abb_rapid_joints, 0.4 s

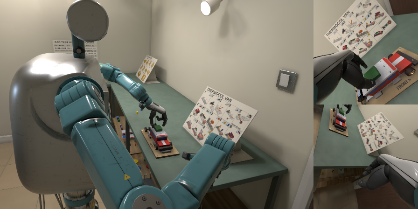R joints 33 63 -35 113 74 -60 -11, 447 -273 113, 0 0 -100, 69 72 0, 8, tips 16 30 124, 15 63 125, 7 44 75. L joints 67 62 -88 134 26 -73 82, 417 218 98, 4 -2 -100, -100 1 -4, 28, tips 16 -17 124, 15 -76 125, 6 -44 73. Torso joints 362. Base. Camera 76 -756 600, 30 89 -35, 95 -30 4
T_ROB_R: MoveAbsJ [33.5,62.5,-34.6,112.7,73.7,-60.0,-11.5], vmax, fine, tool0;
T_ROB_R: g_MoveTo 8.4;
T_ROB_R: Set_thumb [15.6,30.2,124.4];
T_ROB_R: Set_index [15.3,63.4,125.4];
T_ROB_R: Set_middle [6.6,43.8,74.5];
T_ROB_L: MoveAbsJ [67.2,61.9,-87.9,133.5,26.2,-72.5,81.7], vmax, fine, tool0;
T_ROB_L: g_MoveTo 27.7;
T_ROB_L: Set_thumb [15.5,-17.2,124.5];
T_ROB_L: Set_index [15.3,-76.1,125.2];
T_ROB_L: Set_middle [6.0,-43.5,73.4];
Set_torso [362.1];
Set_base [0.0,0.0,0.0];

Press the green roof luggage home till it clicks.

T_ROB_R: MoveAbsJ [33.4,62.6,-34.6,112.8,73.6,-60.0,-11.4], vmax, fine, tool0;
T_ROB_R: g_MoveTo 8.1;
T_ROB_R: Set_thumb [15.5,30.2,124.9];
T_ROB_R: Set_index [15.7,64.1,125.2];
T_ROB_R: Set_middle [6.5,43.9,74.5];
T_ROB_L: MoveAbsJ [71.5,57.8,-87.7,127.2,32.8,-73.6,78.7], vmax, fine, tool0;
T_ROB_L: g_MoveTo 27.5;
T_ROB_L: Set_thumb [15.5,-16.7,124.5];
T_ROB_L: Set_index [15.1,-75.7,125.3];
T_ROB_L: Set_middle [6.6,-43.2,74.5];
